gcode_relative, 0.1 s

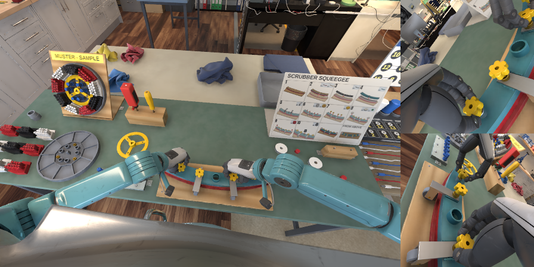R 329 -81 92, 1 2 -100, 49 87 3, 19, tips 15 31 123, 24 62 124, 7 67 125. L 343 122 91, 3 0 -100, -89 45 -3, 19, tips 14 -31 123, 25 -66 125, 6 -62 124. Base. Camera 96 10 681, 57 8 -82, 14 -99 0

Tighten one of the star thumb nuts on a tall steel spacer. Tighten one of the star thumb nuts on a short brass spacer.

T1 G91 G1 X0.7 Y0.8 Z0.0 A0.0 B-0.3 C-10.6 S3.7
T2 G91 G1 X0.7 Y-0.3 Z0.1 A0.1 B0.1 C-10.3 S3.5
T2 M100 (thumb) 1.3 -0.9 -0.8
